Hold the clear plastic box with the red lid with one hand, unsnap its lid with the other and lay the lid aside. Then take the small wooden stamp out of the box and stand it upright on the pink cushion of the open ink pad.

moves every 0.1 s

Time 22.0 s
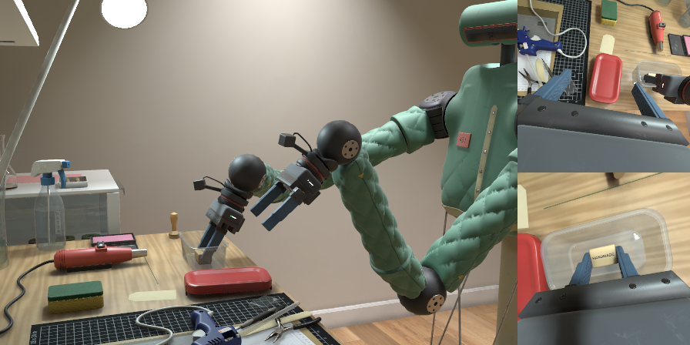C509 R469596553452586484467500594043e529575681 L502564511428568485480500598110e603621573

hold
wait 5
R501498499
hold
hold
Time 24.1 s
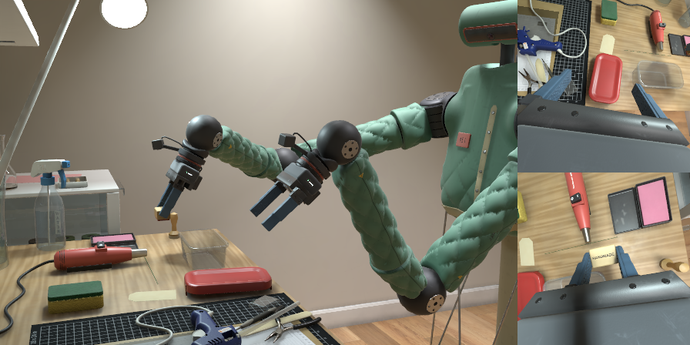C509 R440574571453587483467500594043e522559688 L502564511428568485480500598110e603621573

R453500532500501501500e498495501
R453500531
R453502530
R457506528
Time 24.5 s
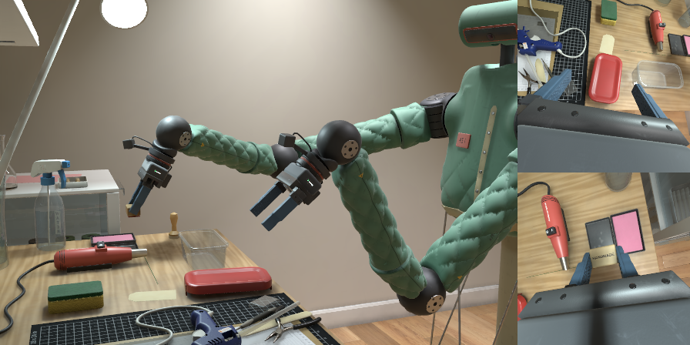C509 R420575584453587484468500595043e521556691 L502564511428568485480500598110e603621573

R464515524
R473521519
R484522512
R494514505
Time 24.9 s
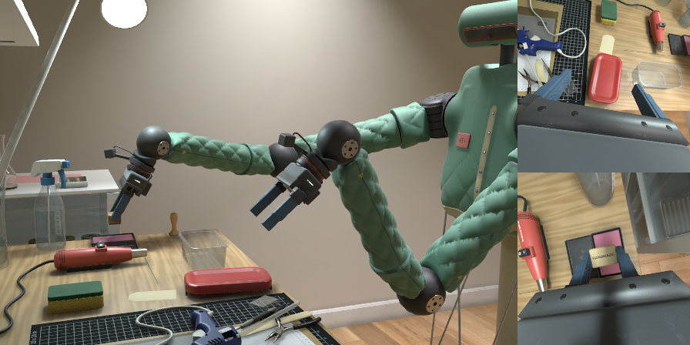C509 R407584592453587484468500595043e521556691 L502564511428568485480500598110e603621573

R499504501
hold
hold
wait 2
R502498498
